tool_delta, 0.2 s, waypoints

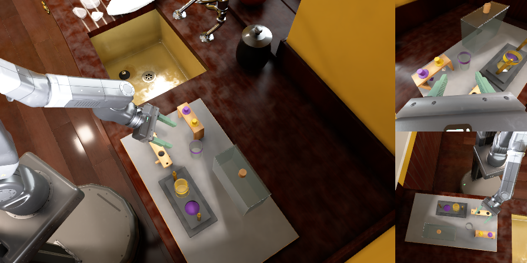R -91 914 426, 73 67 -11, -15 0 -99, 67. Camera 1031, 0 90 43, 100 0 0

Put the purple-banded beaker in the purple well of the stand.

R500500501500500500500
